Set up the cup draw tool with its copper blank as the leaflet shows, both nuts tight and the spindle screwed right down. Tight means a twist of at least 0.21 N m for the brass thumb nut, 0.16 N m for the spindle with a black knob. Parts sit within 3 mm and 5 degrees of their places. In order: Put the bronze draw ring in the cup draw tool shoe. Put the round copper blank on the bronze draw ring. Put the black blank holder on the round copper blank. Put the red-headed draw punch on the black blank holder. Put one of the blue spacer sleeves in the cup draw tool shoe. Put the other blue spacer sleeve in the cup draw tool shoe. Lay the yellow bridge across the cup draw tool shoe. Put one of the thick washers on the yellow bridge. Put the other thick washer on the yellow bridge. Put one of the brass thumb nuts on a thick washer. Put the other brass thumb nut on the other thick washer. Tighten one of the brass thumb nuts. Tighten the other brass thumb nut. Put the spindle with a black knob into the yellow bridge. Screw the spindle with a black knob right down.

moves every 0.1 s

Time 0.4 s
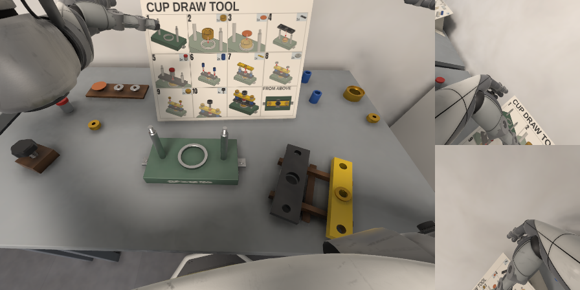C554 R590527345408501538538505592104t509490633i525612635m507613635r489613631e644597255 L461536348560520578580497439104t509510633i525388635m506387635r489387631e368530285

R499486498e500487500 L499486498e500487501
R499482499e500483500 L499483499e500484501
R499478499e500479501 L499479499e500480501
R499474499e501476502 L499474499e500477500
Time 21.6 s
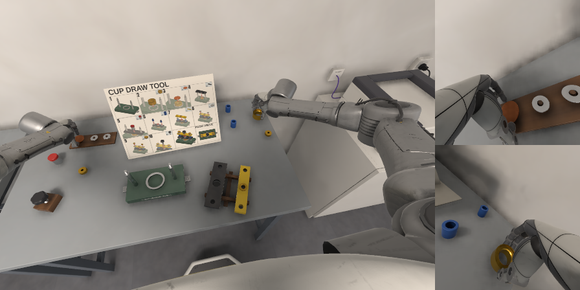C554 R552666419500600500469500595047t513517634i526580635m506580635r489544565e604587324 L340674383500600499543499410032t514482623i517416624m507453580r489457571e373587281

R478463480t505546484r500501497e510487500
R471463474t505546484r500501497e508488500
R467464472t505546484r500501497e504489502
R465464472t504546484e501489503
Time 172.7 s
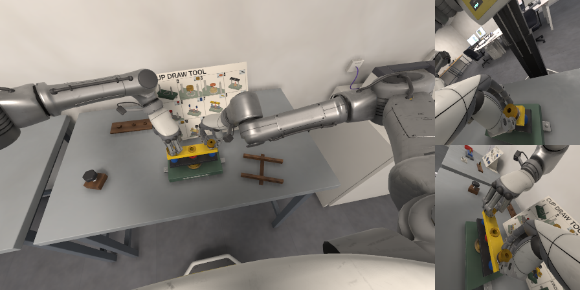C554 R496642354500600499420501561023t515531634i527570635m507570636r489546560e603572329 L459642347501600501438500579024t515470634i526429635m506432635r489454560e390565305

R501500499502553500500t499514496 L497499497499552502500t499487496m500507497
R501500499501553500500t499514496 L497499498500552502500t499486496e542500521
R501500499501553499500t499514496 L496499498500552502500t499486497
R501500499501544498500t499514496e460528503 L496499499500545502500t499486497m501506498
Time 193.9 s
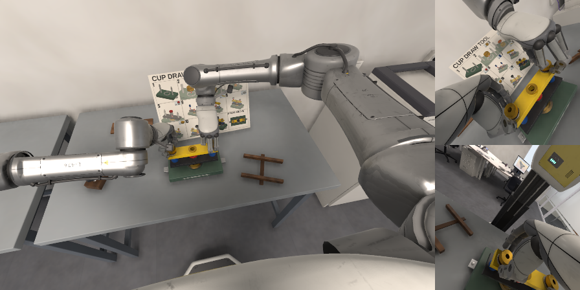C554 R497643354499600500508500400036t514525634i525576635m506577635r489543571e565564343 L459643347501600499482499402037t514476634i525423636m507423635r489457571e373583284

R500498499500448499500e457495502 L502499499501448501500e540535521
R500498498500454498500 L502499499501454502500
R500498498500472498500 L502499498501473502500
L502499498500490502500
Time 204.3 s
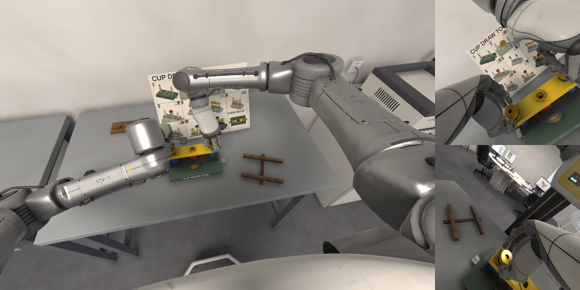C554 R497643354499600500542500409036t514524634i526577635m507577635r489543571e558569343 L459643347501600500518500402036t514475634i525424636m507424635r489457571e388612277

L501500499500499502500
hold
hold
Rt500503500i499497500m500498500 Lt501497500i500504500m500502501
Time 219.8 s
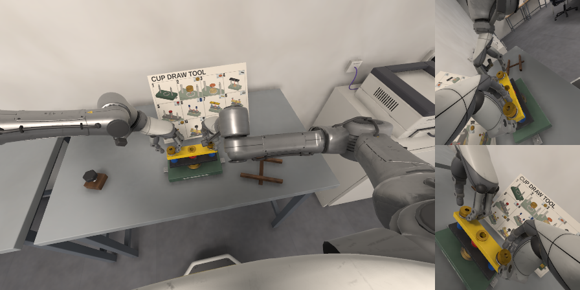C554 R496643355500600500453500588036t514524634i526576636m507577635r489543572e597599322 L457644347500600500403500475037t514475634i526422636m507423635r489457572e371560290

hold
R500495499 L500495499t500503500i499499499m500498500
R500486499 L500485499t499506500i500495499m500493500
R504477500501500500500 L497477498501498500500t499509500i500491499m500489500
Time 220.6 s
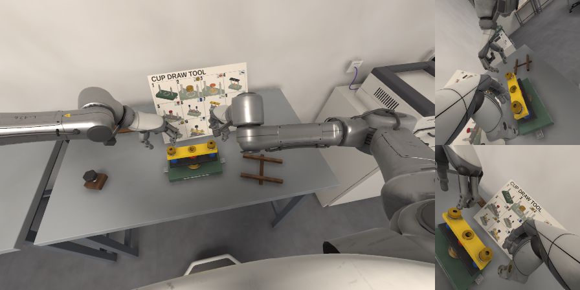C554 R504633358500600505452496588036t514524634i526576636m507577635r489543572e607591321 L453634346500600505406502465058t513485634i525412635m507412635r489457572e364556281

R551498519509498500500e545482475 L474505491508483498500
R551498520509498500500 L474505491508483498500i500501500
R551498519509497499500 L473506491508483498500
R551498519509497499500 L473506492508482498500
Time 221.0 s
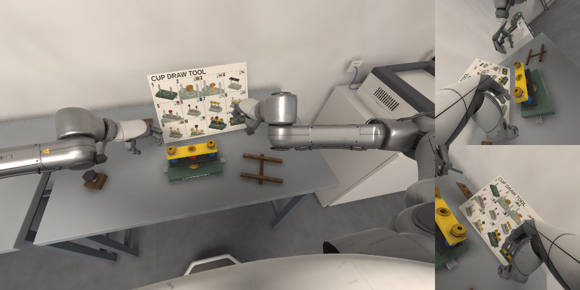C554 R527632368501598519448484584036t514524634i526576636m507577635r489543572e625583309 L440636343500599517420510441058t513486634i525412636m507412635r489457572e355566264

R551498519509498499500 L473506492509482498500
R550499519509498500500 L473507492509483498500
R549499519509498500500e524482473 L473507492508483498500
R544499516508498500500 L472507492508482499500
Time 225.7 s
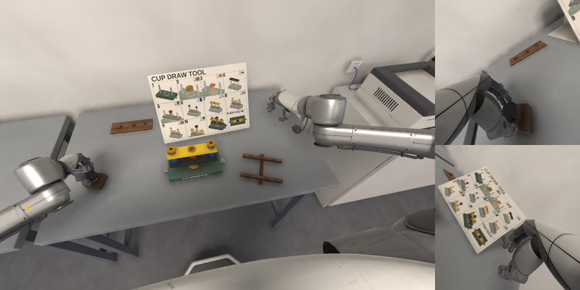C554 R559632381501593537444470577036t514524634i526576636m507577635r489543572e642572291 L380663332499600500538500408047t513481634i525419636m507418635r489457572e354593228

Lt501496500i500506500m500505500
Lt500501500i500503500m500506500
Lt500501500i500501500m500506500
Lt500495499i500504499m500502499
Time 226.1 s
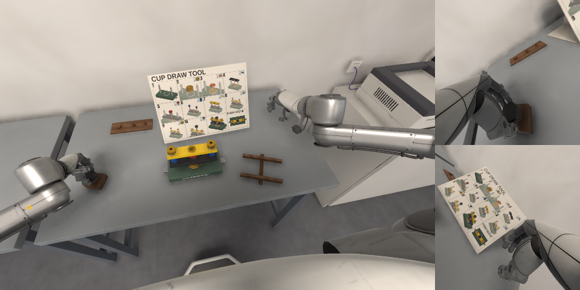C554 R559632381501593537444470577036t514524634i526576636m507577635r489543572e642572291 L379663332499600500538500408042t513482634i525422636m507424636r489457572e354593228

Lt502483497i500508498m500504498r500500497
Lt502482497i499508498
Lt502481497i499509498m499507498r500500497
L500494499t501481496i499511497m499508497r500500497
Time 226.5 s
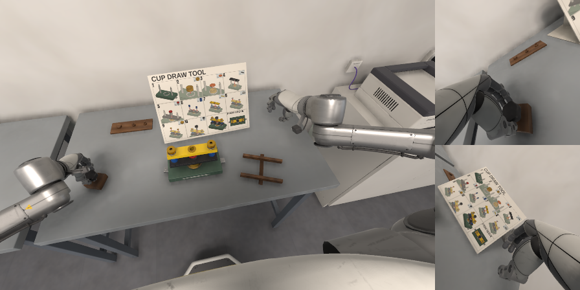C554 R559631381501593537444470577036t514524634i526576636m507577635r489543572e642572291 L380663332499600500538500408039t514478634i526423636m507424635r489457569e354593228

L500485499t501482496r500500497e495489503
L501478499t501482496r500500497e493484503
L502474499t501480496i498511498r500499497
L511473501500502500500t502477495i498512498m500509498r500499497
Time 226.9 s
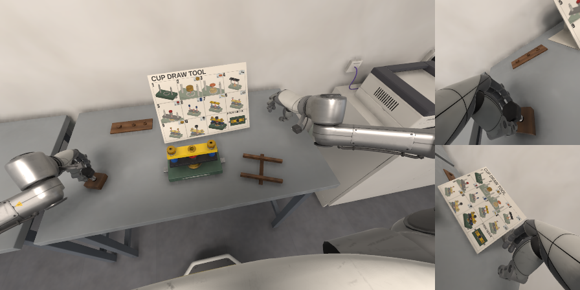C554 R559631381501593537444470577036t514524634i526576636m507577635r489543572e642572291 L380655331499600500538500408039t514479634i526424635m506424635r489456565e352587229

L525474504500504500500t502475494i498513497m500510497r500499497
L538475508500505500500t502474493i498514496
L546477509500506500500t502474493m500511496r500499498
L550479509500507499500t502474493
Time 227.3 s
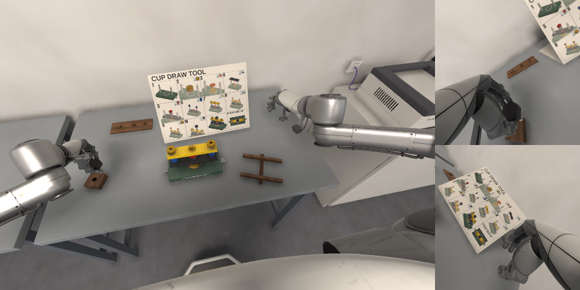C554 R559631381501593537444470577036t514524634i526576636m507577635r489543572e642572291 L394645335499600500532501405038t514478634i525423635m507424635r489455561e353588236

L550479509499508499500t502475493r500498499e509508533
L549479509499508500500t502475493e511507537
L549479509500508500500t502475493e514508538
L550479509500507500500t502475494e516509539
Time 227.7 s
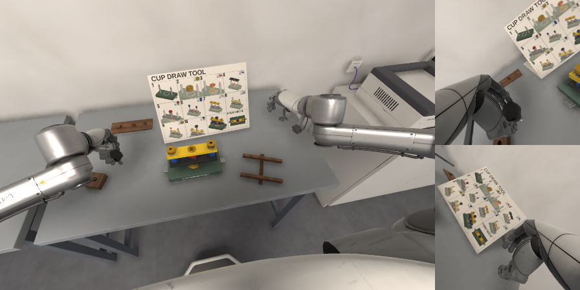C554 R559631381501593537444470577036t514524634i526576636m507577635r489543572e642572291 L415637338499600500521500402038t514478634i525423635m507424635r489453560e357591249

L549479509500507500500t502475494
L549479509500508500500t502474494
L549479509500508499500t502474494
L550478509500507499500t502474494
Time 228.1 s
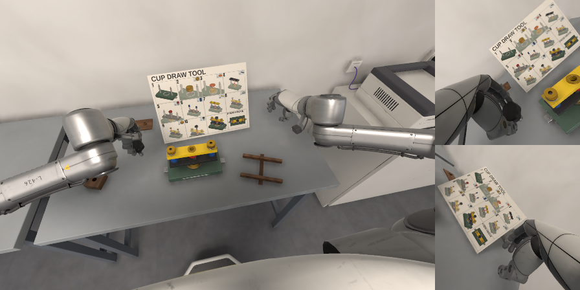C554 R559631381501593537444470577036t514524634i526576636m507577635r489543572e642572291 L435629343499600500511500401038t514478634i525423635m507425635r489453560e366595266

L549478509500507499500t502474494e528499544
L549480509500508500500t502474493e529496543
L550482509500508500500t501474493e532497541
L550490509500507499500t501474493e535500536
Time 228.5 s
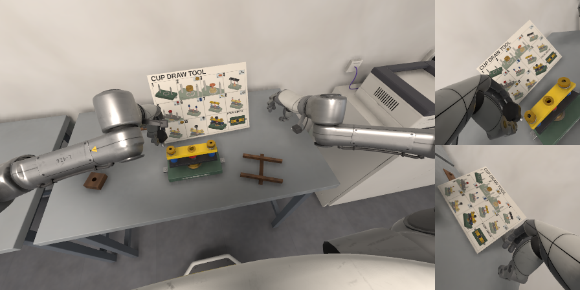C554 R559631381501593537444470577036t514524634i526576636m507577635r489543572e642572291 L456621347499600500500500400038t514478634i525423635m507425635r489453560e379594284

L549502509500507499500t501474493
L543512507500507499500t501474493
L534519505501506499500t501474493
L521520503501504499500t501474493
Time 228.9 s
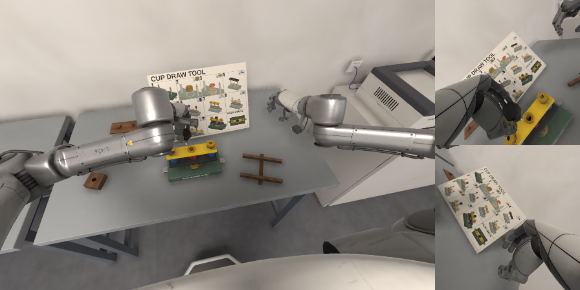C554 R559631381501593537444470577036t514524634i526576636m507577635r489543572e641572291 L475625350500600500490500400038t514478634i525423635m507425635r489453560e392598293

L509518500t501474493
L501512499t501474493
Lt501474493
Lt501474493
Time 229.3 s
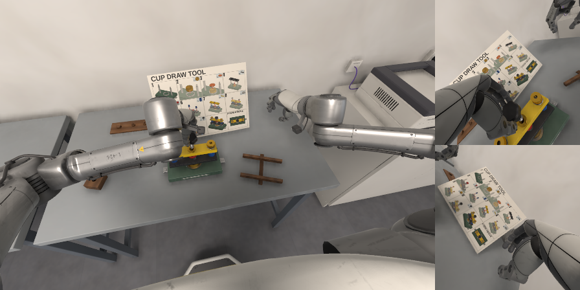C554 R559631381501593537444470577036t514524634i526576636m507577635r489543572e641572291 L477630351500600500489500401038t514478634i525423635m507425635r489453560e394601293

Lt501474493
Lt501474494
Lt501474494
Lt501474493
Lt501474493
Lt501474493
Lt501474493
Lt501474493
Lt501474493
Lt501474493
L498499499t501474493
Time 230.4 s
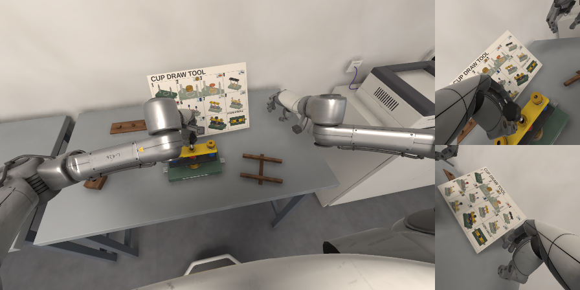C554 R559631381501593537444470577036t514524634i526576636m507577635r489543572e641572291 L477630351500600500489500401038t514478634i525423635m507425635r489453560e394601292

Lt501474493
Lt501474493
Lt500474493
Lt500474493
L499499498500500501500t500474493
L499499499499500501500t500474493
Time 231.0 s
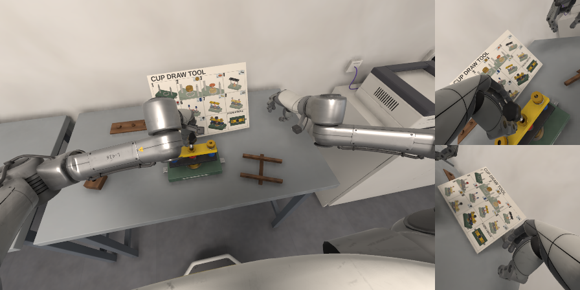C554 R559631381501593537444470577036t514524634i526576636m507577635r489543572e641572291 L477631351500600500489500401038t514478634i525423635m507425635r489453560e393601292

L499500499498500501500t500474493
L499501499497500501500t500474493
L498503499t500474493
L498505499499500500500t500474493
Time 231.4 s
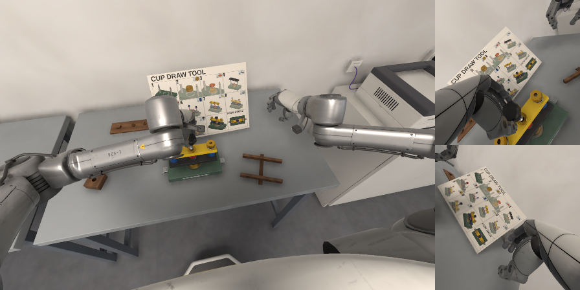C554 R559631381501593537444470577036t514524634i526576636m507577635r489543572e641572291 L477632351499600497489497401038t514478634i525423635m507425635r489453560e394600293

L499506499t500474493i499514497
L499506499t500474493
L499506499t500474493
L499504498t500475493
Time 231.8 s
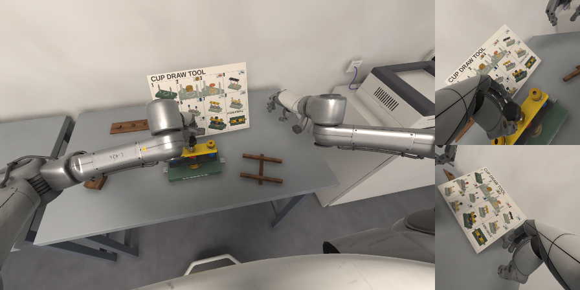C554 R559631381501593537444470577036t514524634i526576636m507577635r489543572e641572291 L477635351499600496489496401038t514478634i526423635m507424635r489453560e394602292

Lt500475493
Lt500474493m500510497
Lt500474493
Lt500474493
Lt500474493
Lt500474493
Lt500474493
Lt500474493
Lt500474493
Lt500480496i498511498m499508498
Lt500493499i499504499m500503499
Lt500501500i500499500m501500500
Lm500499500
Li500499500m500499500
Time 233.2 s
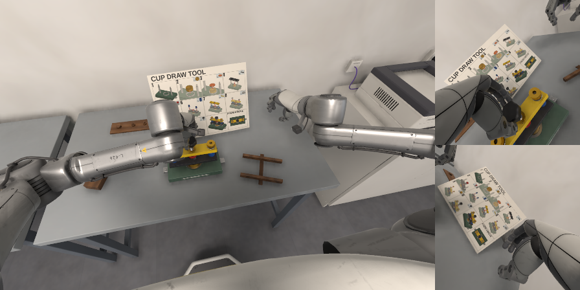C554 R559631381501593537444470577036t514524634i526576636m507577635r489543572e641572291 L477635351499600497489497401042t514480634i526422636m508423635r489453560e394602292

Lt500500499m500499500
Lt500502500i500497500m500497500
Lt499506500i500493500m500492500r500501503
Lt499508500i500490500m500490500r500501506
Lt499505500i500493500r500501506
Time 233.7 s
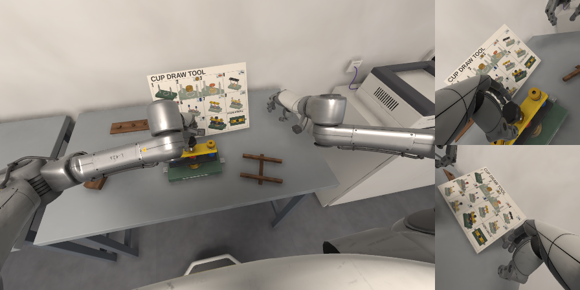C554 R559631381501593537444470577036t514524634i526576636m507577635r489543572e641572291 L477635351499600496489496401055t513486634i526414636m507415636r489454564e394602292

Lr500501506
Lr500502504
Lt500499500r500502504
L499499498501500500500
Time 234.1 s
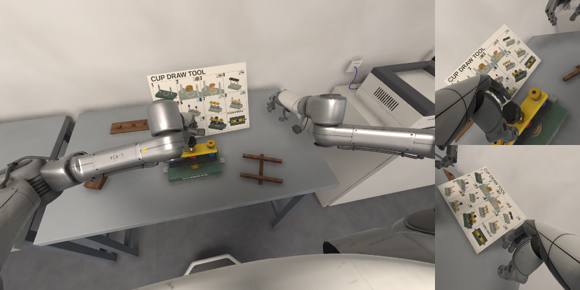C554 R559631381501593537444470577036t514524634i526576636m507577635r489543572e641572291 L477635351499600496489496401060t512488634i526411636m507411635r489456570e394602292

L499499498502500499500
L500499497503500499500
L499498497
Le498498500
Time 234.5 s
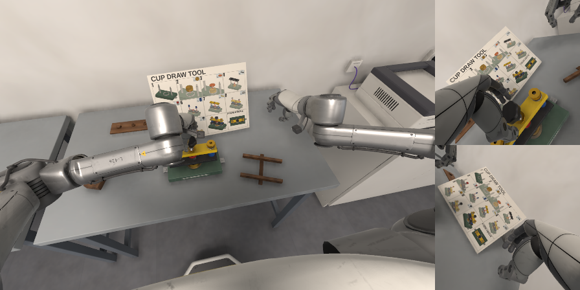C554 R559631381501593537444470577036t514524634i526576636m507577635r489543572e641572291 L477635351499600499489499401060t512487634i526411636m507411635r489457571e394603291

L499499498501500499500
hold
hold
hold
L500499499
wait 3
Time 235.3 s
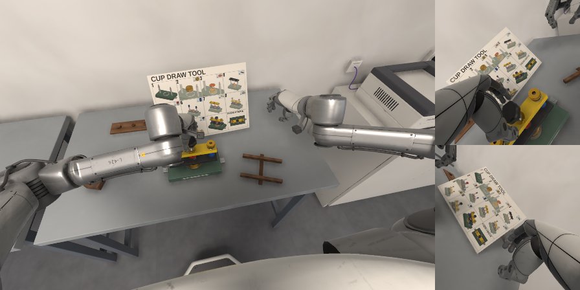C554 R559632381501593537444470577036t514524634i526576636m507577635r489543572e641572291 L477635351500600500489500401060t512487634i526411636m507411635r489457571e393603291

L494500505
L490501512
L488500518
L489500521
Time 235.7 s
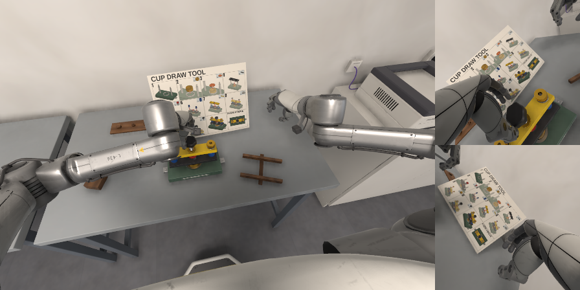C554 R559632381501593537444470577036t514524634i526576636m507577635r489543572e641572291 L474635355500600500489500401062t512489634i526411636m507411635r489457571e392601291

L494499523
L502499523e509492512
L511499520t501494500
L519499514t501493500
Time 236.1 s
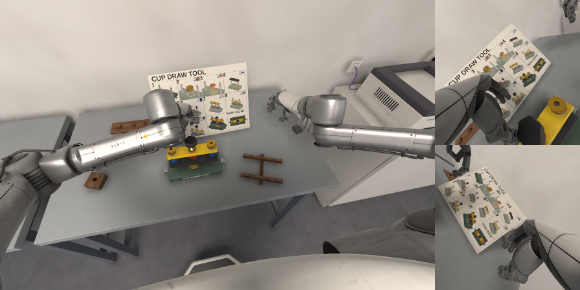C554 R559631381501593537444470577036t514524634i526576636m507577635r489543572e642572291 L473636364500600500489500401064t512491634i526411636m507411635r489457571e395598295

L525500504t501494500
L526500495
L522500486t500502500
L515500480t499504500
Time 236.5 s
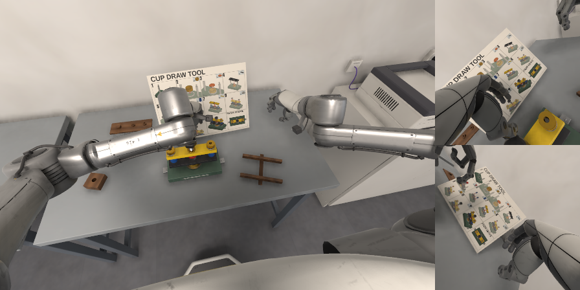C554 R559632381501593537444470577036t514524634i526576636m507577635r489543572e641572290 L482635366500600500488500401054t513481634i526411636m507411635r489457571e402600298

L506501476t499506501
L497500475t498509501e494504494
L487501477t498513501
L478501481t497517501
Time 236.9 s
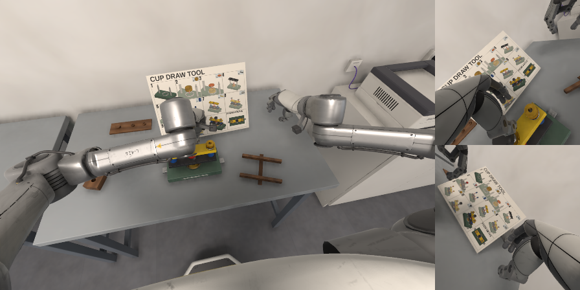C554 R558632381500593537444470577036t514524634i526576636m507577635r489543572e640572290 L484635356501600501489501401049t514476634i526411636m507411635r489457571e399602295

L470501490t497519500
L468501501t499509499
L476501511
L485500517t501495500
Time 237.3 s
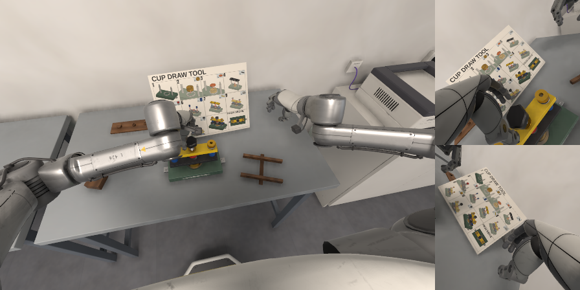C554 R559631381501593537444470577036t514524634i526576636m507577635r489543572e642572291 L474636357501600500489500401068t511495634i526411636m507411635r489457571e393602291

L496499520500500501500t501493501
L502499520t501493501
L510499517t501494500e513494513
L518499514t501492500
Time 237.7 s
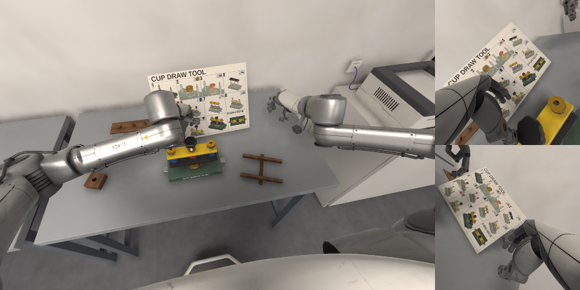C554 R559631381501593537444470577036t514524634i526576636m507577635r489543572e641572291 L473636364499600500489500401066t511493634i526411636m507411635r489457571e395599295

L525500505t501494500
L528500495t500498500
L523500486
L515500480t499504500
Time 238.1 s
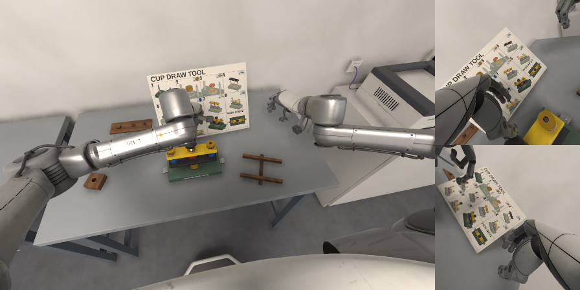C554 R559632381501593537444470577036t514524634i526576636m507577635r489543572e641572290 L483636365499600500489500401054t513481634i526411636m507411635r489457571e402600298

L505500475t499506500
L496500475t499509500
L486501478t498512500
L477501482t497515501e480499489
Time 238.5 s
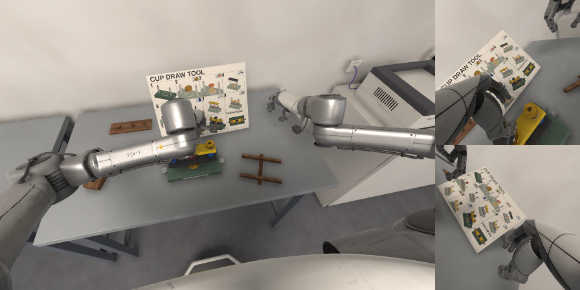C554 R558632381500593537444470577036t514524634i526576636m507577635r489543572e640572291 L484636356500600500489500401053t514480633i526411636m507411635r489457571e400603295

L470501491t498514500
L469501501t499506500
L477501511t500501500
L486500517t501496500
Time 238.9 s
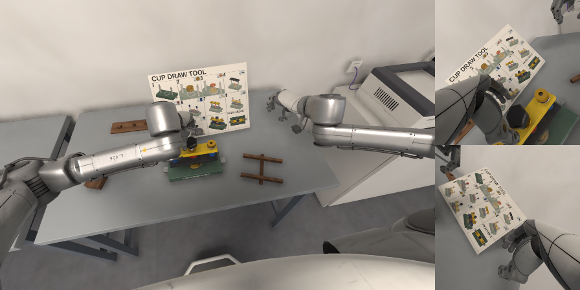C554 R559631381501593537444470577036t514524634i526576636m507577635r489543572e642572291 L474637356500600500489500401067t511494634i526411636m507411635r489457571e393602291

L495499520t501494500
L502498520t501493500
L510499518t501492501
L518499514t502490501
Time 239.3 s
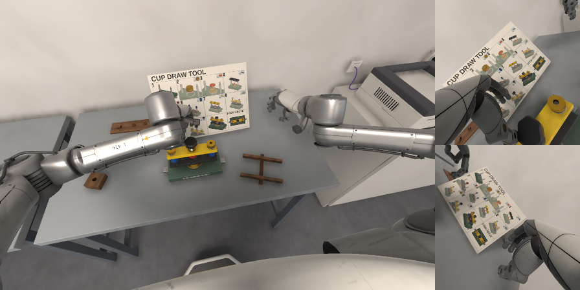C554 R559631381501593537444470577036t514524634i526576636m507577635r489543572e642572291 L474637365499600500489500401064t512491634i526411636m507411635r489457571e395599294

L525499505t501492500
L527499495e519502510
L522499487t500501500
L515500480t499504500
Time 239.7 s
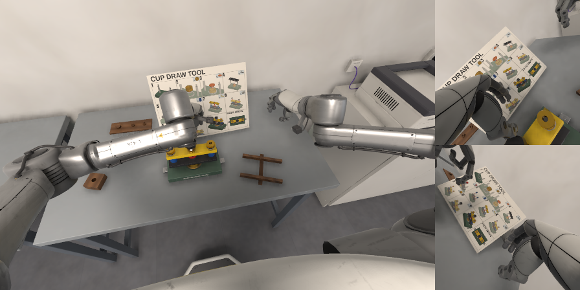C554 R559632381501593537444470577036t514524634i526576636m507577635r489543572e641572290 L483637365499600500489500401053t514480634i526411636m507411635r489457571e401600298

L505501476t499506500
L496500476t499508500
L486500478t498512501
L478500482t497515501
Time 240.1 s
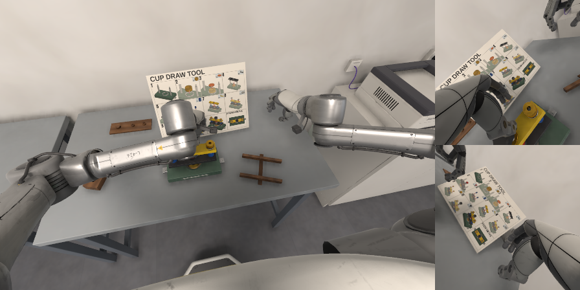C554 R558632381500593537444470577036t514524634i526576636m507577635r489543572e640572290 L484637356501600500489500401050t514477633i526411636m507411635r489457571e400603294

L470500492t497516501
L468501502t499508500e479492492
L475501511t500502500
L485500517t501496500
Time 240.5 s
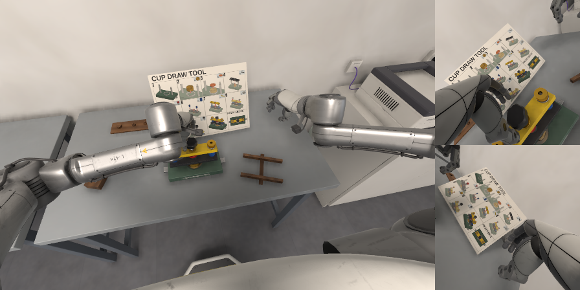C554 R559631381501593537444470577036t514524634i526576636m507577635r489543572e642572291 L474638356500600500489500401067t511494634i526411636m507411635r489457571e393602291

L496499520t501494500
L502498521t501494500
L510499518t501493500
L518499514t501491500
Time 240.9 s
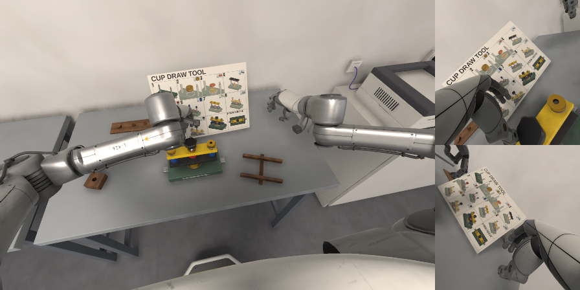C554 R559631381501593537444470577036t514524634i526576636m507577635r489543572e642572291 L473638365499600500489500401064t512491634i526411636m507411635r489457571e395600294

L525499505t501493500
L527499496
L523499486t500501500e514504505
L515500480t499504500e507504501
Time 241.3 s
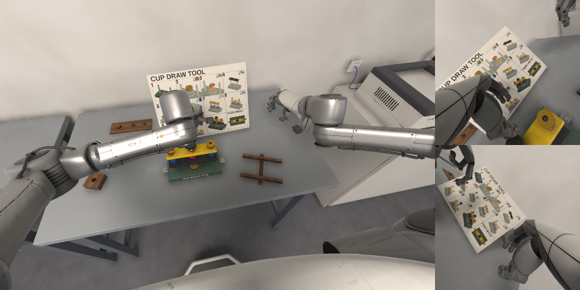C554 R559632381501593537444470577036t514524634i526576636m507577635r489543572e641572290 L483638365499600500489500401054t513481634i526411636m507411635r489457571e402601297

L505500476t499506500
L497501475t499508500
L492501475t498512500
L488500477t498514500
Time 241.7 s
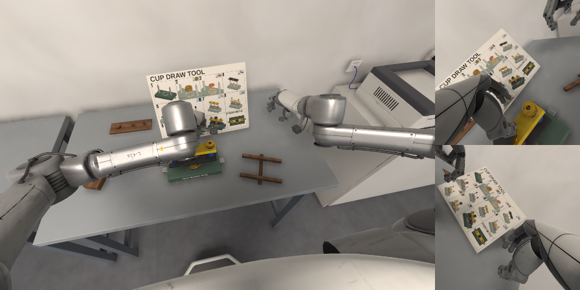C554 R558631381501593537444470577036t514524634i526576636m507577635r489543572e640572291 L484638356500600500489500401053t514480633i526411636m507411635r489457571e400604295

L478499482t498513500
L473499487t499504500
L482499493t500498501
L494499497t501496501
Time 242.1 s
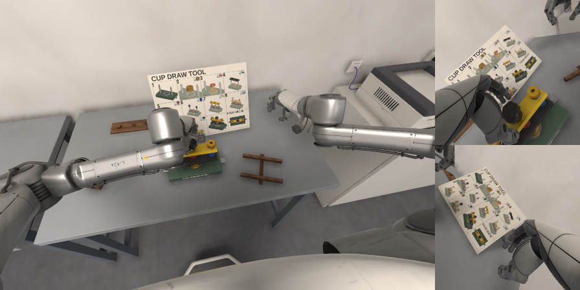C554 R559631381501593537444470577036t514524634i526576636m507577635r489543572e642572291 L477638351500600501489501401064t512491634i526411636m507411635r489457571e394604290

hold
L500499499
hold
hold
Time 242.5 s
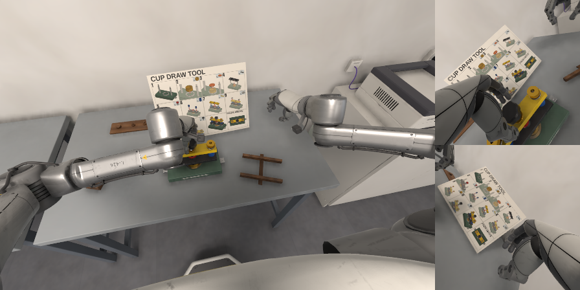C554 R559632381501593537444470577036t514524634i526576636m507577635r489543572e641572291 L476638351500600500489500401061t512488634i526411636m507411635r489457571e393604290

hold
hold
hold
L495500505
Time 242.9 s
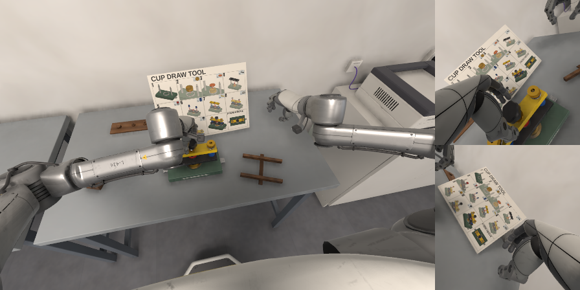C554 R559631381501593537444470577036t514524634i526576636m507577635r489543572e641572291 L476638351500600500489500401060t512487634i526411636m507411635r489457571e393604290

L490501511e495494501
L487501518e494491503
L489500522
L495499523
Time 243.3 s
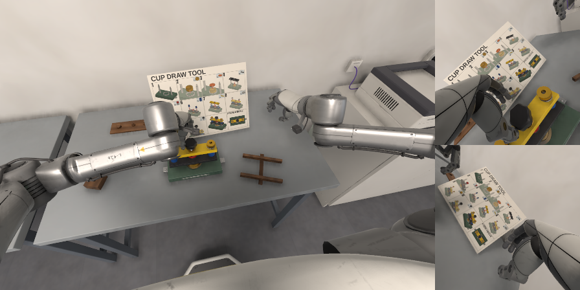C554 R559631381501593537444470577036t514524634i526576636m507577635r489543572e641572291 L472638358499600500489500401063t512490634i526411636m507411635r489457571e392601291

L502498523t501497500
L510499519t501495500
L518499514t501494500
L524499505t501495499
